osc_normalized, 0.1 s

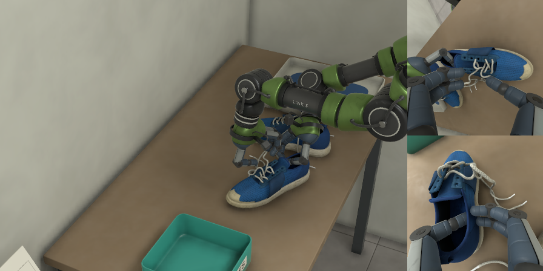R 498 37 50, 36 56 -75, 82 -57 -2, 2, tips 0 -14 126, 12 2 127, -12 8 130. L 516 126 122, -27 -35 -90, 51 74 -44, 34, tips 0 26 129, 12 -25 131, -12 -25 131. Base. Camera 23 1438 1213, 37 -72 -59, -89 -45 -1

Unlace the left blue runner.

[0.000, 0.000, 0.000, 0.000, 0.000, 0.000, 1.00, 0.000, 0.000, 0.000, 0.000, 0.000, 0.000, 0.000, 0.000, 0.000, 0.000, 0.000, 0.000, 0.000, 0.000, 0.000, 0.45, 0.000, 0.000, 0.000, 0.000, 0.000, 0.000, 0.000, 0.000, 0.000, 0.000, 0.000, 0.000]
